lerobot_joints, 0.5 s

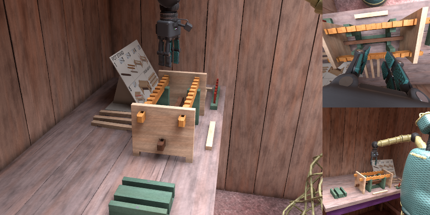R joints 119 27 58 97 -65 -73 -95, 760 -62 319, -1 -2 -100, 44 90 -3, 43. Torso joints 725. Base. Camera 611 1066 621, 14 -91 -40, -99 -16 0
{"j1.pos": 119.4, "j2.pos": 27.2, "j3.pos": 58.2, "j4.pos": 97.3, "j5.pos": -65.3, "j6.pos": -72.8, "j7.pos": -95.4, "grip.pos": 38, "t1.pos": 725.3, "forward.pos": 0.0, "left.pos": 0.0, "turn_left.pos": 0.0}

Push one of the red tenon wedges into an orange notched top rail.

{"j1.pos": 124.4, "j2.pos": 27.5, "j3.pos": 48.3, "j4.pos": 98.5, "j5.pos": -60.2, "j6.pos": -69.4, "j7.pos": -76.9, "grip.pos": 38, "t1.pos": 724.7, "forward.pos": 0.0, "left.pos": 0.0, "turn_left.pos": 0.0}
